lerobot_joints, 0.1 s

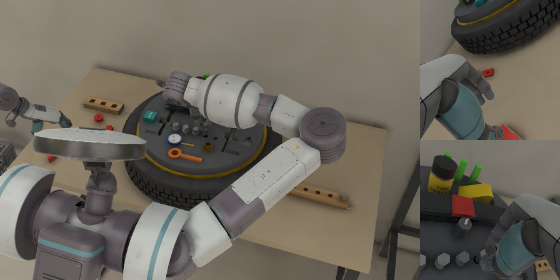R joints 149 39 -100 123 72 -99 111, 677 -94 220, 0 0 -100, 87 -50 0, 3, tips 22 42 153, 24 75 155, 9 56 79. L joints 132 98 -96 123 104 -55 -25, 551 438 97, 0 0 -100, -70 71 0, 50, tips 22 -22 153, 30 -93 154, 6 -93 154. Torso joints 261. Base. Camera -501 -511 1359, 68 23 -70, 32 -95 0
{"right_j1.pos": 149.4, "right_j2.pos": 39.0, "right_j3.pos": -99.7, "right_j4.pos": 123.1, "right_j5.pos": 72.4, "right_j6.pos": -98.6, "right_j7.pos": 110.8, "right_grip.pos": 3, "right_thumb_x.pos": 21.9, "right_thumb_y.pos": 41.7, "right_thumb_z.pos": 153.3, "right_index_x.pos": 24.3, "right_index_y.pos": 74.9, "right_index_z.pos": 155.1, "right_middle_x.pos": 8.6, "right_middle_y.pos": 55.7, "right_middle_z.pos": 78.8, "left_j1.pos": 131.8, "left_j2.pos": 98.4, "left_j3.pos": -95.7, "left_j4.pos": 123.4, "left_j5.pos": 103.5, "left_j6.pos": -54.9, "left_j7.pos": -24.9, "left_grip.pos": 42, "left_thumb_x.pos": 21.5, "left_thumb_y.pos": -22.1, "left_thumb_z.pos": 152.9, "left_index_x.pos": 30.1, "left_index_y.pos": -93.0, "left_index_z.pos": 154.2, "left_middle_x.pos": 6.2, "left_middle_y.pos": -93.0, "left_middle_z.pos": 154.1, "t1.pos": 261.3, "forward.pos": 0.0, "left.pos": 0.0, "turn_left.pos": 0.0}

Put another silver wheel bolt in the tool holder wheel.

{"right_j1.pos": 149.5, "right_j2.pos": 39.1, "right_j3.pos": -99.6, "right_j4.pos": 123.1, "right_j5.pos": 72.5, "right_j6.pos": -98.6, "right_j7.pos": 110.6, "right_grip.pos": 0, "right_thumb_x.pos": 25.2, "right_thumb_y.pos": 58.7, "right_thumb_z.pos": 148.2, "right_index_x.pos": 26.6, "right_index_y.pos": 59.1, "right_index_z.pos": 150.1, "right_middle_x.pos": 8.6, "right_middle_y.pos": 55.8, "right_middle_z.pos": 78.9, "left_j1.pos": 131.7, "left_j2.pos": 100.8, "left_j3.pos": -99.4, "left_j4.pos": 123.1, "left_j5.pos": 102.8, "left_j6.pos": -52.8, "left_j7.pos": -28.1, "left_grip.pos": 43, "left_thumb_x.pos": 21.7, "left_thumb_y.pos": -21.7, "left_thumb_z.pos": 152.7, "left_index_x.pos": 30.1, "left_index_y.pos": -92.8, "left_index_z.pos": 154.2, "left_middle_x.pos": 6.1, "left_middle_y.pos": -93.1, "left_middle_z.pos": 154.0, "t1.pos": 260.3, "forward.pos": 0.0, "left.pos": 0.2, "turn_left.pos": 0.0}
